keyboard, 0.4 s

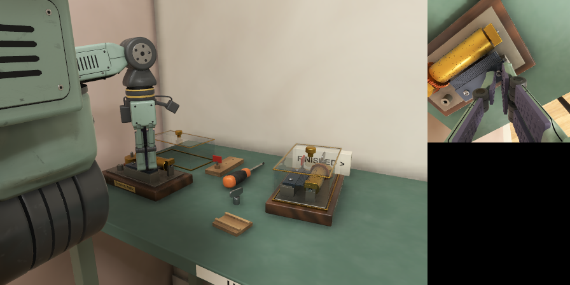R -167 245 705, 0 100 0, 32 0 -95, 8. Base. Camera 1143, -1 28 96, 100 3 0

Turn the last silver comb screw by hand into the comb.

> d1 w5 e51 x1
